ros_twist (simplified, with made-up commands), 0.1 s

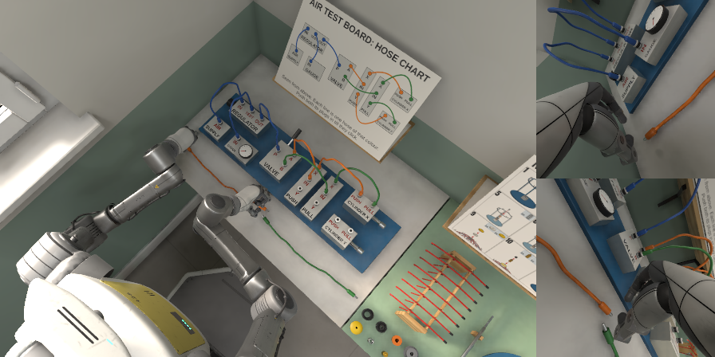R 506 61 770, 7 -46 -88, 100 7 4, 10, tips 17 32 122, 18 70 124, 7 46 80, -11 43 71. L 521 432 788, 5 46 -89, -99 13 0, 11, tips 17 -31 122, 18 -70 123, 7 -47 80, -11 -43 71. Base. Camera 329 -218 2036, 20 24 -95, 61 -79 -7

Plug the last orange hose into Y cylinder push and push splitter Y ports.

right_twist: {linear: {x: 0.005, y: 0.010, z: -0.051}, angular: {x: -0.10, y: 0.10, z: 0.11}}
right_gripper: {position: 0.010}
right_thumb: {thumb_x: 0.000, thumb_y: 0.000, thumb_z: 0.000}
right_index: {index_x: 0.000, index_y: 0.000, index_z: 0.000}
right_middle: {middle_x: 0.000, middle_y: 0.000, middle_z: 0.000}
right_ring: {ring_x: 0.000, ring_y: 0.000, ring_z: 0.000}
left_twist: {linear: {x: 0.001, y: 0.016, z: -0.100}, angular: {x: 0.10, y: -0.02, z: -0.12}}
left_gripper: {position: 0.011}
left_thumb: {thumb_x: 0.000, thumb_y: 0.000, thumb_z: 0.000}
left_index: {index_x: 0.000, index_y: 0.000, index_z: 0.000}
left_middle: {middle_x: 0.000, middle_y: 0.000, middle_z: 0.000}
left_ring: {ring_x: 0.000, ring_y: 0.000, ring_z: 0.000}
cmd_vel: {linear: {x: 0.000, y: 0.000}, angular: {z: 0.00}}
